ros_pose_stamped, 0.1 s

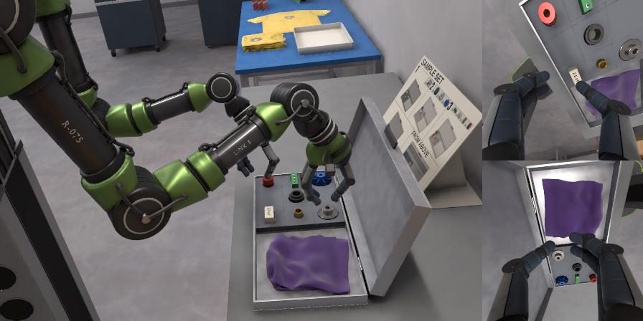R 560 -116 192, -7 2 -100, -96 26 7, 21, tips 0 -20 146, 12 19 146, -12 19 147. L 461 102 146, -1 -3 -100, 69 -72 1, 40, tips 0 29 145, 12 -28 147, -12 -28 146. Base. Camera 276 -832 778, 13 84 -53, 97 -23 -12
right_pose: {position: {x: 0.5600, y: -0.1155, z: 0.1917}, orientation: {x: 0.608, y: -0.793, z: -0.027, w: 0.021}}
right_gripper: {position: 0.0214}
right_thumb: {thumb_x: 0.0000, thumb_y: -0.0198, thumb_z: 0.1457}
right_index: {index_x: 0.0115, index_y: 0.0186, index_z: 0.1465}
right_middle: {middle_x: -0.0115, middle_y: 0.0187, middle_z: 0.1466}
left_pose: {position: {x: 0.4613, y: 0.1019, z: 0.1462}, orientation: {x: 0.928, y: 0.371, z: -0.007, w: 0.011}}
left_gripper: {position: 0.0401}
left_thumb: {thumb_x: 0.0000, thumb_y: 0.0293, thumb_z: 0.1452}
left_index: {index_x: 0.0115, index_y: -0.0278, index_z: 0.1467}
left_middle: {middle_x: -0.0115, middle_y: -0.0282, middle_z: 0.1464}
base: {forward: 0.0000, left: 0.0000, turn_left: 0.000}

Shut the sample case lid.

right_pose: {position: {x: 0.6128, y: -0.0970, z: 0.2511}, orientation: {x: 0.604, y: -0.795, z: -0.038, w: 0.027}}
right_gripper: {position: 0.0215}
right_thumb: {thumb_x: 0.0000, thumb_y: -0.0201, thumb_z: 0.1458}
right_index: {index_x: 0.0115, index_y: 0.0183, index_z: 0.1467}
right_middle: {middle_x: -0.0115, middle_y: 0.0183, middle_z: 0.1468}
left_pose: {position: {x: 0.4558, y: 0.1666, z: 0.1888}, orientation: {x: 0.923, y: 0.384, z: -0.003, w: 0.001}}
left_gripper: {position: 0.0403}
left_thumb: {thumb_x: 0.0000, thumb_y: 0.0293, thumb_z: 0.1451}
left_index: {index_x: 0.0115, index_y: -0.0279, index_z: 0.1466}
left_middle: {middle_x: -0.0115, middle_y: -0.0283, middle_z: 0.1463}
base: {forward: -0.0001, left: 0.0000, turn_left: 0.000}
